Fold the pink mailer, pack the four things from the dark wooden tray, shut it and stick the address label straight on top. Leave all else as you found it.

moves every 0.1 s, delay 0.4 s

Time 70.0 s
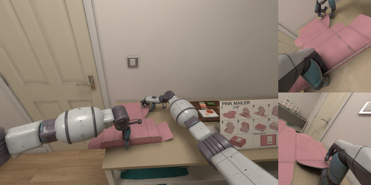C532 R517659441466593518419462545016t524530634i526577635m508554593e583613315 L483659357503593463510462408022t522472653i529432652m506428651e384582296

R497500500t500501501i497515506
Rt500504500i499506501
Rt501503500i500500499m500501502
Rt501503500
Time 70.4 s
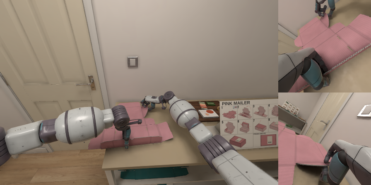C532 R516658441464591519420459544002t524538632i528566630m508554588e583615314 L483659357503593463510462408022t522472653i529432652m506428651e384582296

Ri500497500
Rt501501499i501495500
Rt501500499i501495500
Ri501495500
Ri501495500
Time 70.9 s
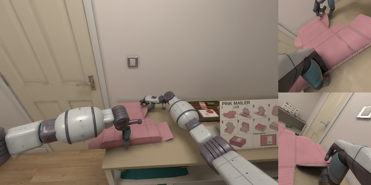C532 R515657440462591520421458544009t523538634i526579635m508554592e584616313 L483659357503593463510462408022t522472653i529432652m506428651e384582296

Ri500495500
Ri500495500
Ri500495500
Rt501504499i500499499m500500499
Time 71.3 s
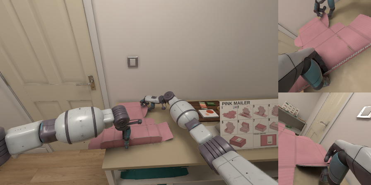C532 R515657440462591520421458544006t523537633i527572636m508554593e584616313 L483659357503593463510462408022t522472653i529432652m506428651e384582296

Rt501506498i501498497m500500497
Rt501508497i501497497m500499496
Rt501508497m500500496
Rt501509498i500496499m500500496
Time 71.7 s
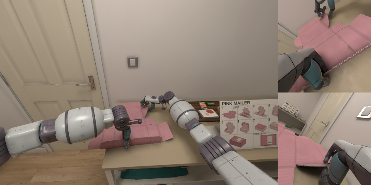C532 R515657440462591520421458544004t524537633i527567636m508554593e584616313 L483659357503593463510462408022t522472653i529432652m506428651e384582296

Rm500500496
Ri501494498m500500496
Rt502507497m500500496
Rm500500496
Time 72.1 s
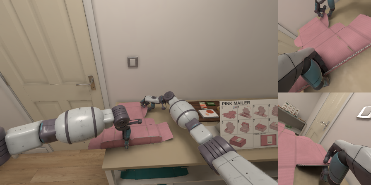C532 R515657440462591520421457544000t523540633i528566634m508554588e584616313 L483659357503593463510462408022t522472653i529432652m506428651e384582296

hold
Rm500501497
R501496499501500499500
R501478492506497499500
